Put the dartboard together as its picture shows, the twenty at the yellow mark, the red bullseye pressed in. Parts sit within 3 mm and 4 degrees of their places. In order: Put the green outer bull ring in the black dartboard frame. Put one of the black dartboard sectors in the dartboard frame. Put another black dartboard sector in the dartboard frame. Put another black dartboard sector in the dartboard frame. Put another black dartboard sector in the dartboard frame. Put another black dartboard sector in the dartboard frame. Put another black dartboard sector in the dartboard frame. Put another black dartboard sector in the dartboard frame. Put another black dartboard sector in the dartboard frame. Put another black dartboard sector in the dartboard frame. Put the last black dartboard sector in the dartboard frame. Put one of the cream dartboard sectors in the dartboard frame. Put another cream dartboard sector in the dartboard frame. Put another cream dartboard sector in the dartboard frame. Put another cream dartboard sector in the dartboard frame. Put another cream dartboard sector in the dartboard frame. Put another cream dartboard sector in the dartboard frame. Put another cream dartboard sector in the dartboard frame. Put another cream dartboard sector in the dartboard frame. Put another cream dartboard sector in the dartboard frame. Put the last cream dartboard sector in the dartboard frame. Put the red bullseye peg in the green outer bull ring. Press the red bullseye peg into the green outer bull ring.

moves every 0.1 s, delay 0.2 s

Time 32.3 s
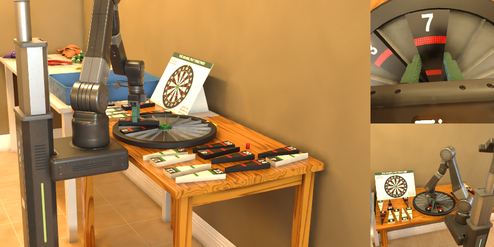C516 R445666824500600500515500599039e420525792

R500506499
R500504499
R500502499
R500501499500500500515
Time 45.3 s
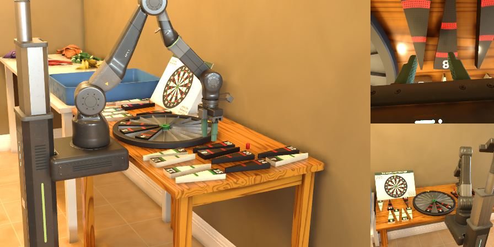C516 R525663751500600501551501414054e466531757

R505510496500502499500
hold
hold
R499499501
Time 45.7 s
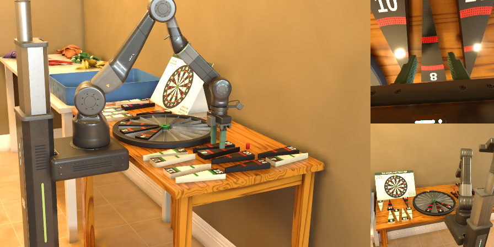C516 R532668747500600500546500411054e475537755

hold
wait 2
R498499501
hold
hold
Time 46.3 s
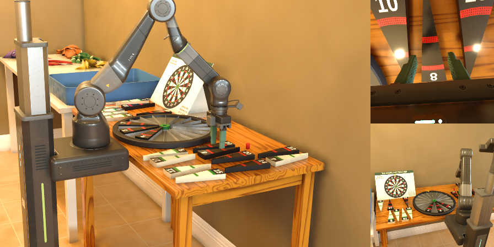C516 R532668747500600500546500411054e475537755

R499499500
hold
R499502500
R499507501
R499510501
R499511501
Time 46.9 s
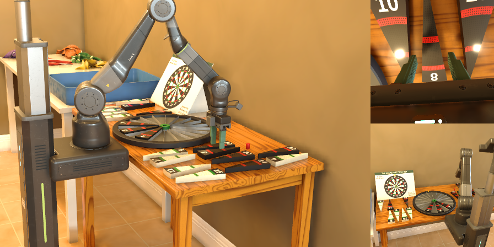C516 R531669747500600500546500411054e475537755

R499509500
R499506500
R499504500
hold
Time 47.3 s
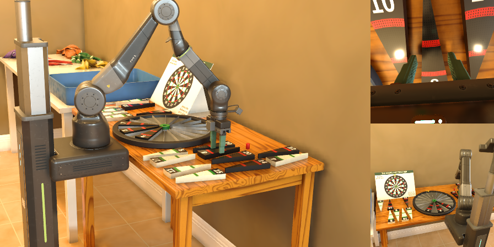C516 R531674747500600500546500411054e478540756

hold
R499499500500500500477
hold
hold
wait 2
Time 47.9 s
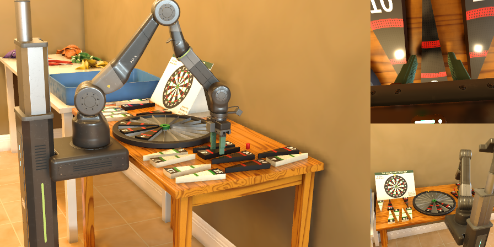C516 R531675747500600500546500411054e478540756

hold
R499497500500501500490
R499489500500501500490
R498480501
R494472506500502500500
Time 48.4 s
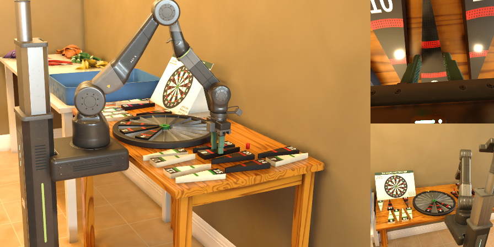C516 R531674747500600500546500411040e478540756

R489468512500504500500
R480472524500508500500
R472481534500513500500
R468490540500515500500
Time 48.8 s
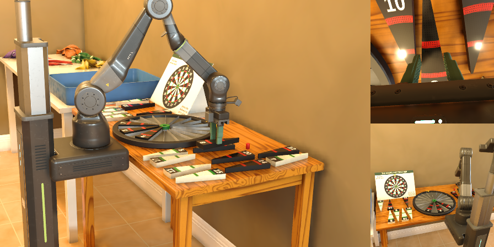C516 R529663750500600500543500410040e470534756

R466496541500515500500
R465498542500515500500
R465499542501516500500
R465499541501516500500
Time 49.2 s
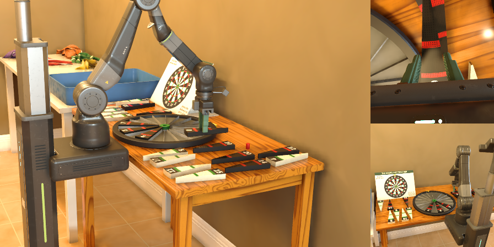C516 R516658767500600500522499403040e458527763

R466499541501516500500
R466500541501516501500
R466500542501516501500
R466499542500515500500
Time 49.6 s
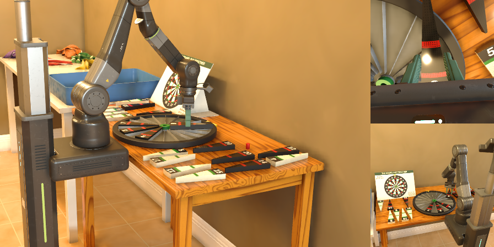C516 R501658785501600500498500400040e448524771

R466499542500515500500
R466500541501516500500
R466500541501516501500
R466499542501516501500
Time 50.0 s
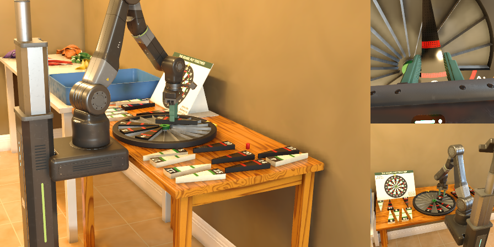C516 R486658804501600499474499404040e439523778

R466499542501516500500
R466500542501515500500
R467501541501515501500
R469505539501515501500
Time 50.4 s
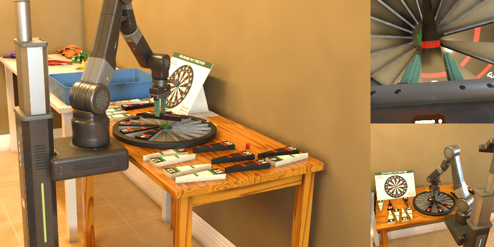C516 R470658822501600500450500413040e431524786

R473510534500513500500
R482515523500508500500
R491518511501504501500
R497512503501502501500
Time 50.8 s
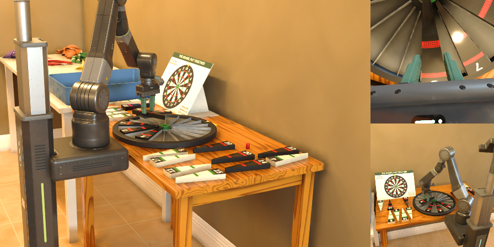C516 R456661839501600499433500426040e424527795

hold
hold
hold
hold
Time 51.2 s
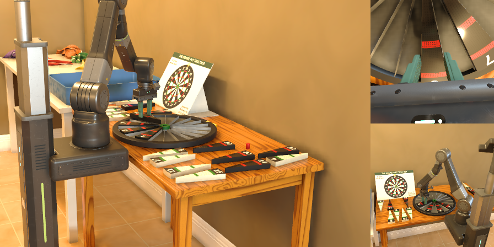C516 R454666842500600500430500429040e425530800

hold
R501499498
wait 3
R500503499
R500506499
R500507499
